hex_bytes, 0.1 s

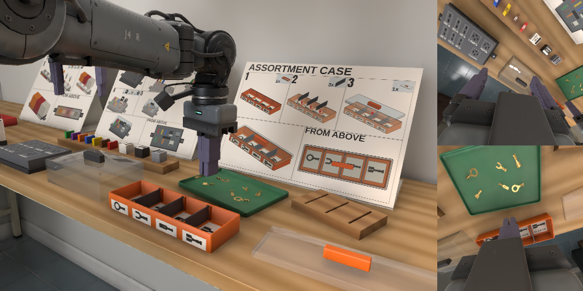R -14 204 570, 0 100 0, 69 0 -73, 3. L -324 88 768, 0 100 0, 100 0 -9, 94. Base. Camera 281, 1 27 96, 100 -2 0

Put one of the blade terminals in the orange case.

70383381B80D8037AAFF8800800800800800800000800800800
